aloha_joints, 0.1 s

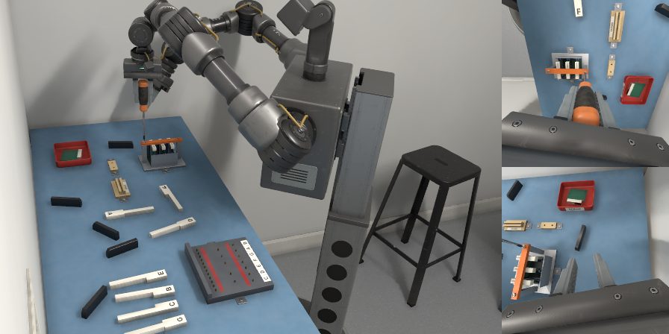R joints 109 41 -113 98 -42 9 -79, 638 -199 145, 36 46 -81, 78 -62 0, 30. L joints 124 -16 -121 58 -74 49 95, 565 -39 237, 0 0 -100, 91 41 0, 29. Torso joints 690. Base. Camera -78 1337 892, 17 -85 -50, -96 -25 9
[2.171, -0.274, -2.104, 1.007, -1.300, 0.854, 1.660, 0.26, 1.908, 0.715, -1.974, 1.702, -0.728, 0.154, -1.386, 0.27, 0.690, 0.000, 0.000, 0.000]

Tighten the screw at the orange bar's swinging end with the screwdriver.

[2.169, -0.264, -2.120, 1.047, -1.247, 0.846, 1.533, 0.00, 1.908, 0.715, -1.974, 1.702, -0.728, 0.154, -1.386, 0.27, 0.690, 0.000, 0.000, 0.000]
